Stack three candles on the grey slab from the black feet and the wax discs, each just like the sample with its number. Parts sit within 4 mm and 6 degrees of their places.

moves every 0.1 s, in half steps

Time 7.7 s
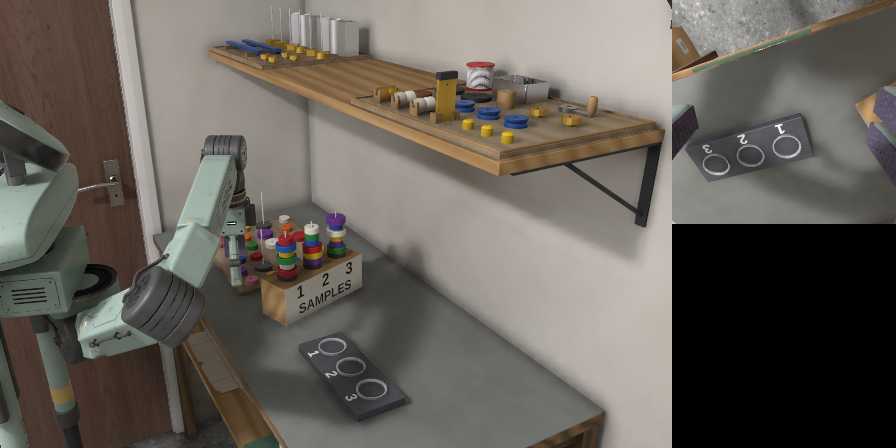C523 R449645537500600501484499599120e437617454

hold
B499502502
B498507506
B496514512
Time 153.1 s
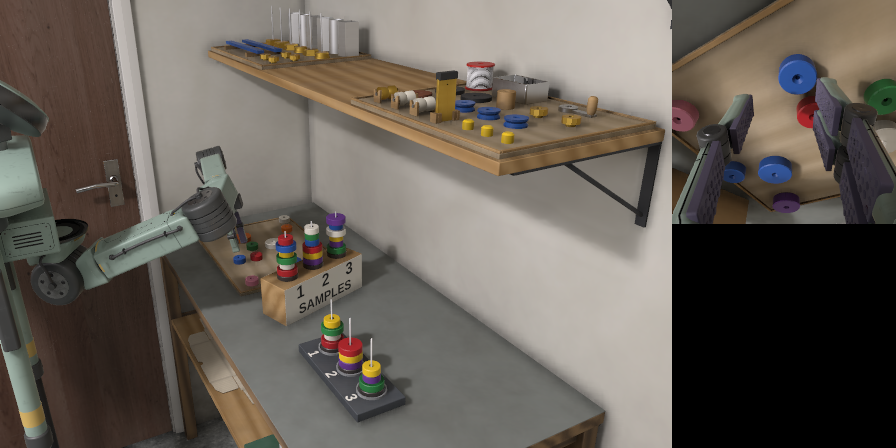C523 R429686660520598499502501600047e431628571

R500508524
hold
hold
R500500500
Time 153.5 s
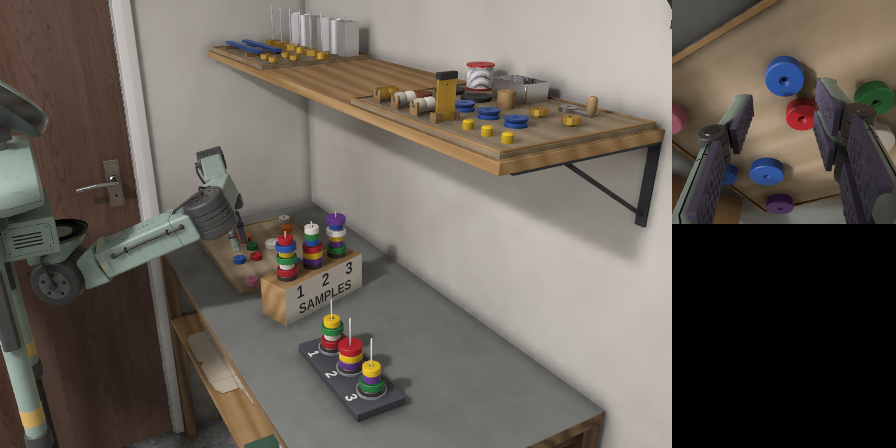C523 R429687662521598499502500600047e431629574

R498502501
R500518500
R500536500
R500546500
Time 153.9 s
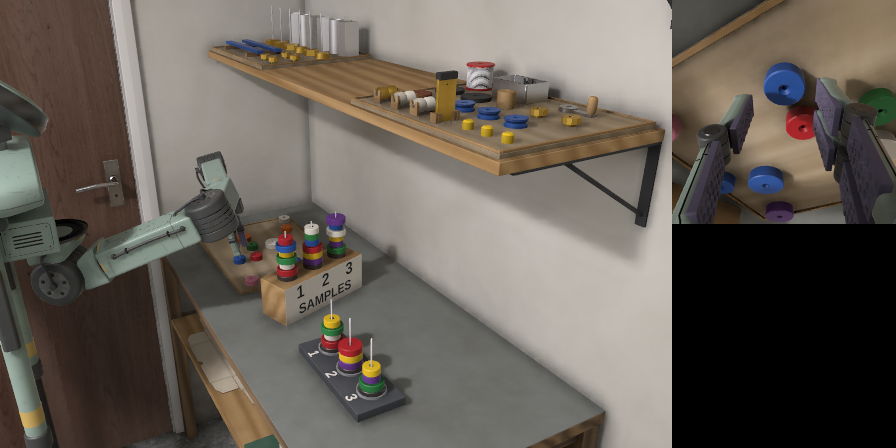C523 R429692662521598499502500600047e432630574

R500546500
R500530500
R500514500500500500460
R500504500500500500460
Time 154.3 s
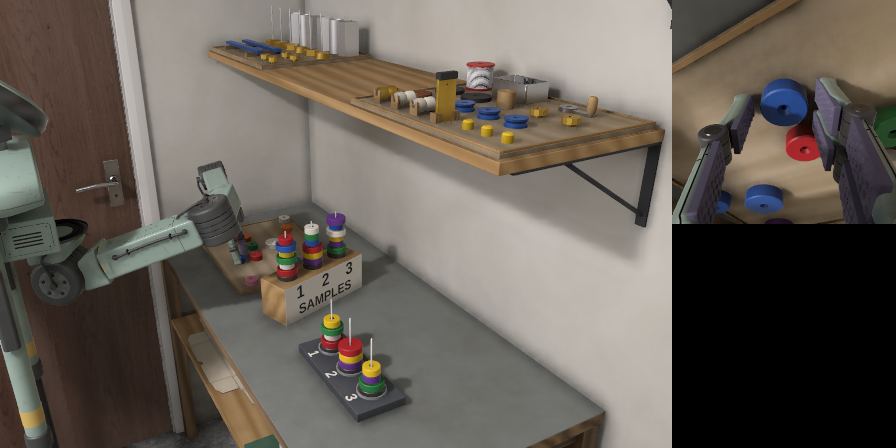C523 R429697662521598499502500600044e433633574

R500502500500500500460
R500500500500500500460
hold
hold
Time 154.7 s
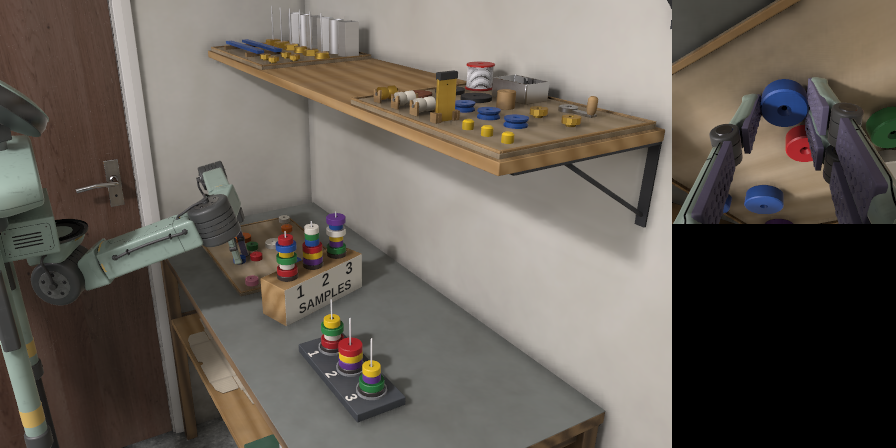C523 R429697662521598499502500600034e433633574

R500496500
R500480500
R501460492
R506442458
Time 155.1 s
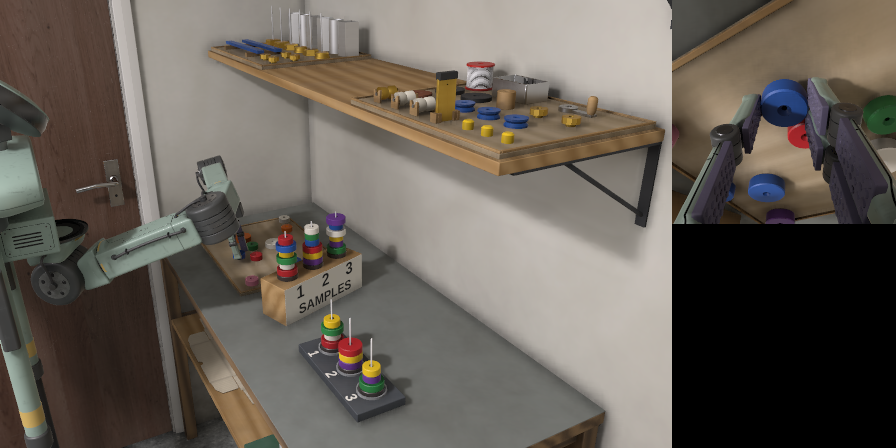C523 R429691661521598500502500600034e433632573

R511434421
R516440393
R517448379500502500500
R516454372
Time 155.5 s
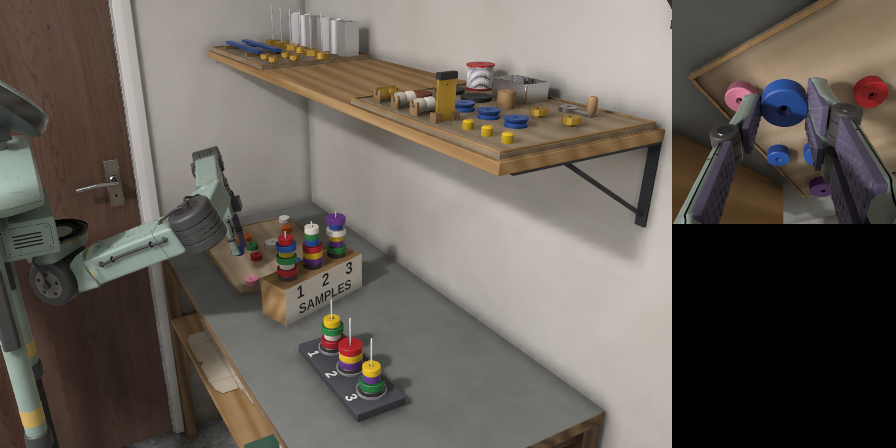C523 R432679639521598501502499600034e429626552

R517458368498504501500
R520460371
R522460370
R524462373497502503500
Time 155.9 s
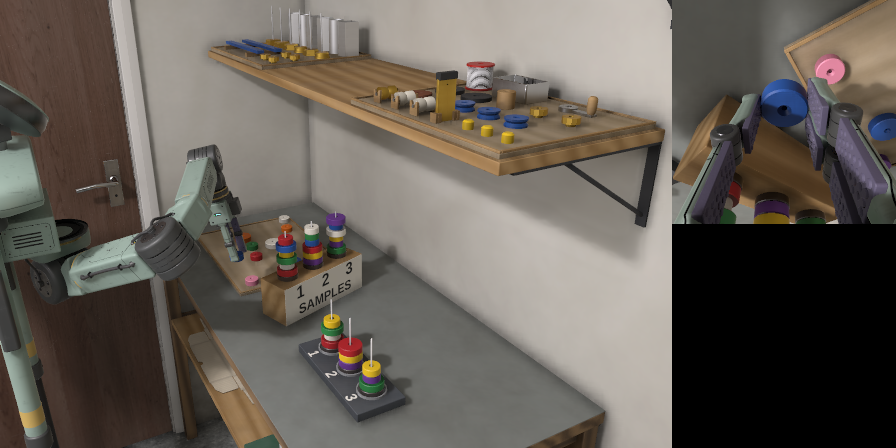C523 R436671612521598501503499600034e420628526

R531464372496504501500
R541466371e434518409
R550470374498504501500e423500418
R559474379e431502433
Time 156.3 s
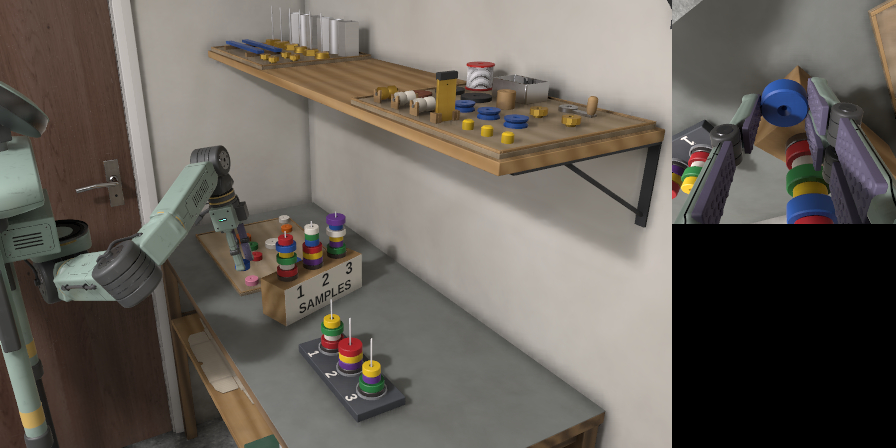C523 R445664586520598499506499600034e406631507

R569476384e445506450
R577484393499504498500e451494466
R586488395e463488479
R594492404
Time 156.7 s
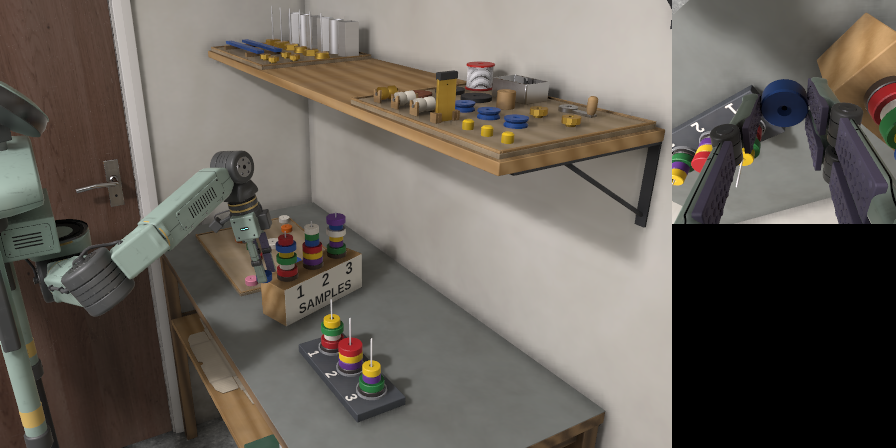C523 R461660563520598499508500600034e395630498

R604498409499502498500
R609502415
R611502417499504498500
R611502417
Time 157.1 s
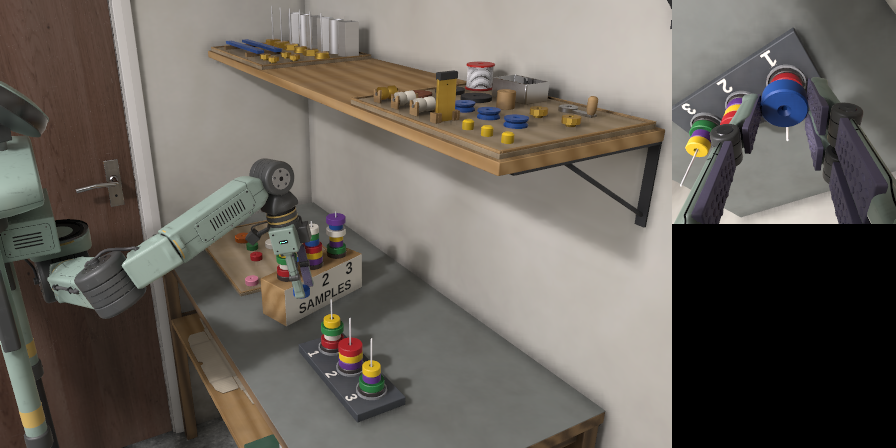C523 R484660545519598499509499600034e400633500

R608502419
R597502429
R585500439
R561500457
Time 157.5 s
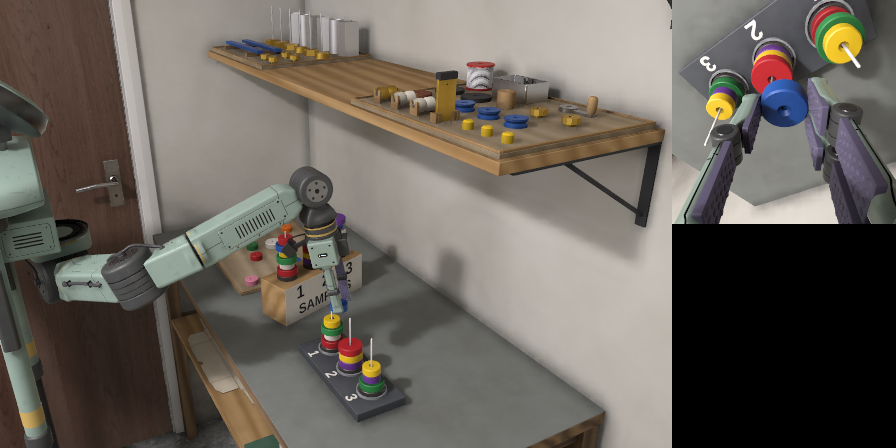C523 R502660531519598499510499600034e408633508

R542500472
R521502487
R509500495499502498500
hold
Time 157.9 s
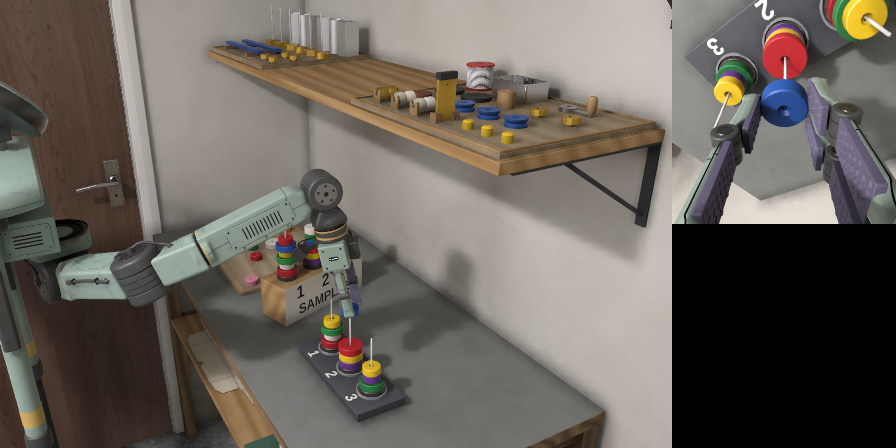C523 R506660528520598498510500599034e411633511

hold
R500510503
R501520502
R500528500
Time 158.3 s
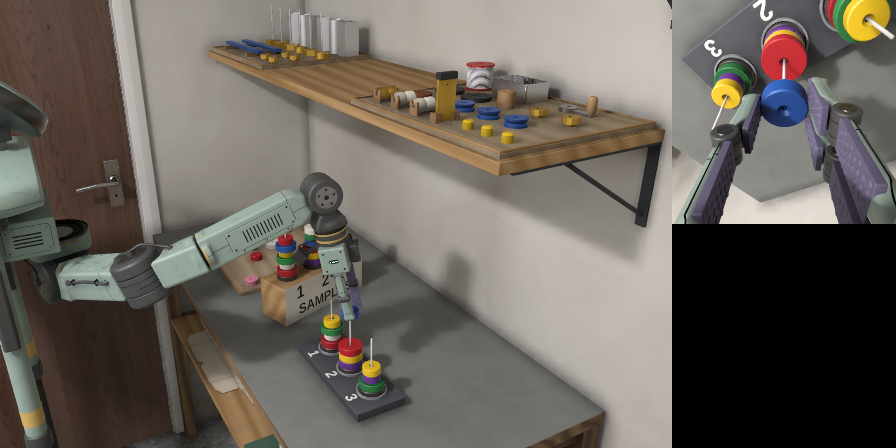C523 R506663528520598498510500599034e411634511

R500532500
R500546500
R500562500
R500562500
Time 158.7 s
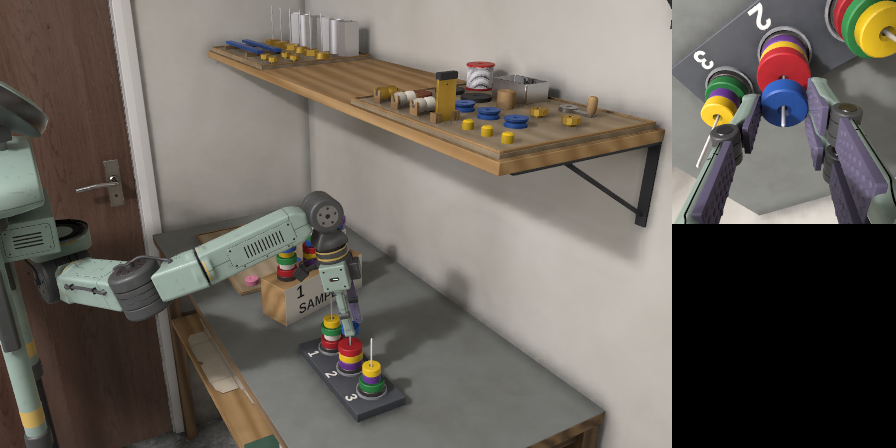C523 R506674528520598498511500599034e410639508

R500552500
R500528500
R500512500502500499510
hold
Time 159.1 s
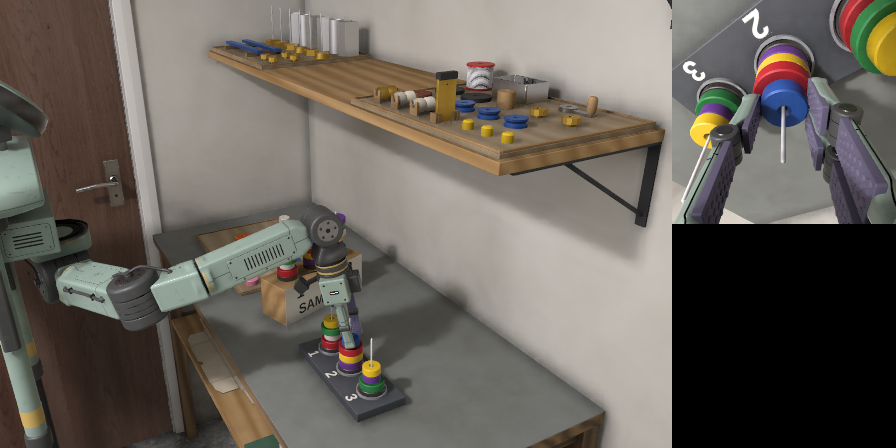C523 R506679528521598498510500599036e410643506

hold
R500500500
hold
hold
R483488502
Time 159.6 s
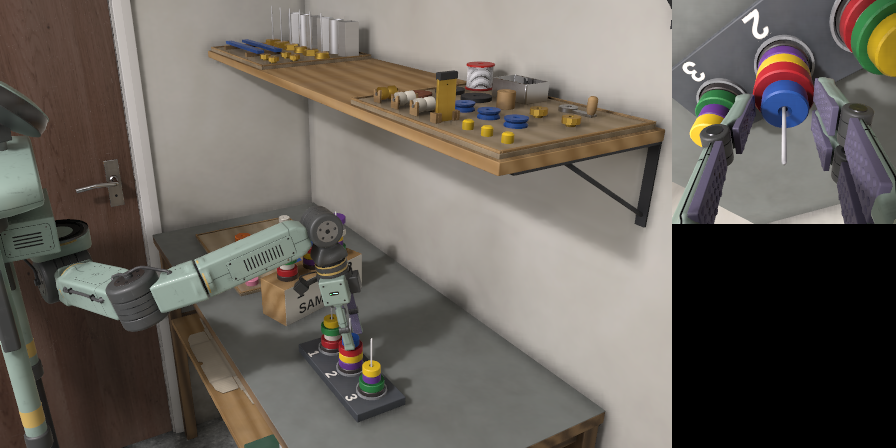C523 R506679528521598498510499599044e409643505

R463476506
R433464521
R410462536500502500516
R393464551
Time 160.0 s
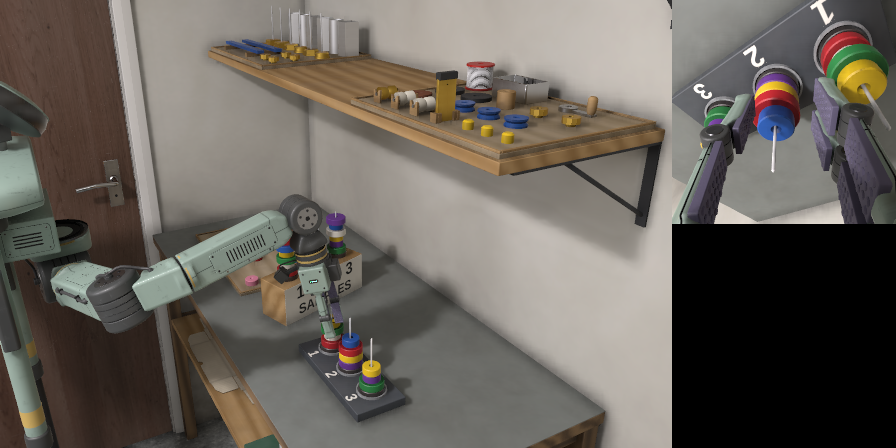C523 R494673532522598498511500599045e401640499

R387470562500504500500
R388474566500506500500
R386476570501508502500
R392480573501508502500
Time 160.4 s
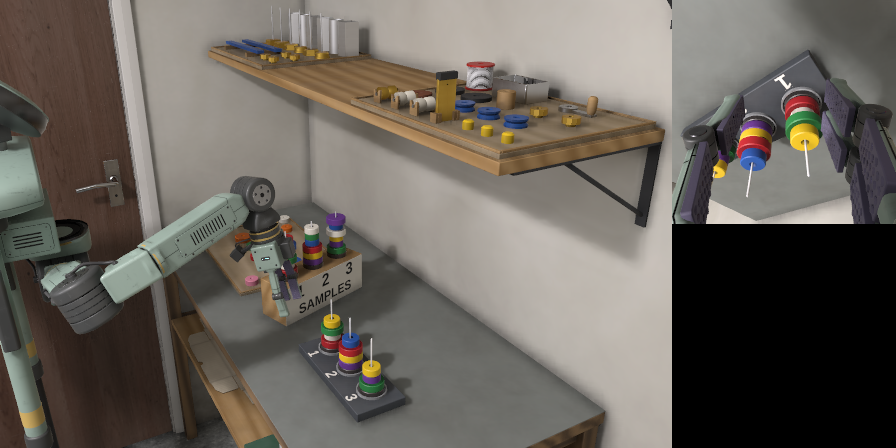C523 R471667546523597497515500599060e390635493

R397484582501506502500
R409488593500506503500
R419494605501508502500
R437500616501508502500
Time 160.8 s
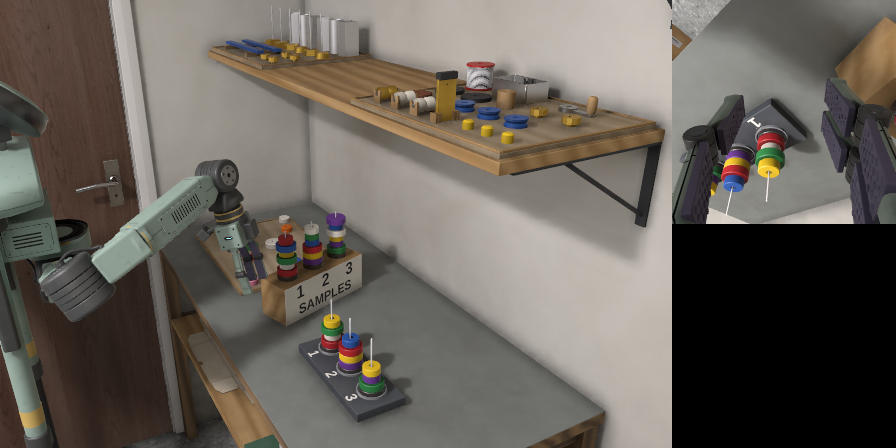C523 R451664564523597495520500598060e389629495

R449506624501508502500
R467512627500508500500e586484574
R480516632502510499500e595490587
R491522635502510499500e588482601
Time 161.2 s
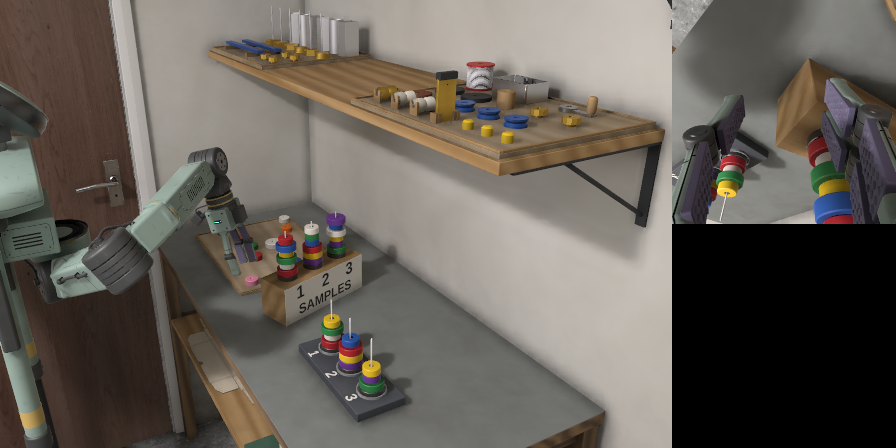C523 R443666591524597493526500596060e405624510

R500522630502508499500e588496609
R505524634502508499500e585506619
R511528631502508499500e567500622
R512528633500508497500e552494627
